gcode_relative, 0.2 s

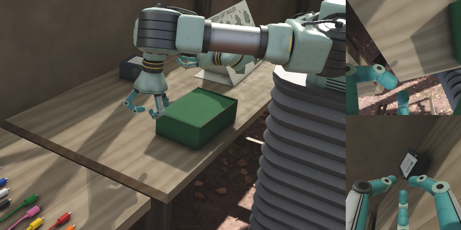R 711 -238 914, 97 9 -21, -20 -2 -98, 23, tips 0 -21 147, 16 10 146, -16 9 146. L 498 261 918, -1 13 -99, 12 -98 -13, 83, tips 0 111 126, 16 -10 108, -16 -10 108. Base. Camera -174 1151 1539, 48 -74 -48, -82 -57 5

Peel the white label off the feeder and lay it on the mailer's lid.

T1 G91 G1 X-0.9 Y0.1 Z0.7 A0.0 B0.0 C0.0 S23.0
T1 M100 (thumb) 0.0 0.1 1.2
T1 M100 (index) 4.4 2.6 2.4
T1 M100 (middle) -4.7 3.5 1.7
T2 G91 G1 X-0.9 Y0.1 Z0.5 A0.0 B0.0 C0.0 S83.8
M100 (base) 3.7 0.0 0.0
